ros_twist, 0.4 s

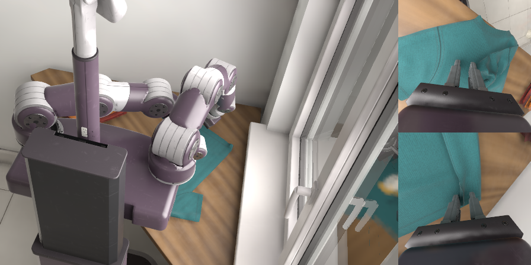R 519 -184 32, 21 45 -86, 37 78 50, 24. L 212 -144 29, -14 39 -91, 46 84 29, 22. Base. Camera -857 -313 1604, 65 5 -76, 21 -97 12

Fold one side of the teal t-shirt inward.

right_twist: {linear: {x: -0.037, y: -0.065, z: 0.052}, angular: {x: -0.03, y: 0.02, z: 0.00}}
right_gripper: {position: 0.024}
left_twist: {linear: {x: 0.007, y: -0.026, z: 0.056}, angular: {x: 0.00, y: 0.00, z: 0.00}}
left_gripper: {position: 0.022}
cmd_vel: {linear: {x: 0.000, y: 0.000}, angular: {z: 0.000}}
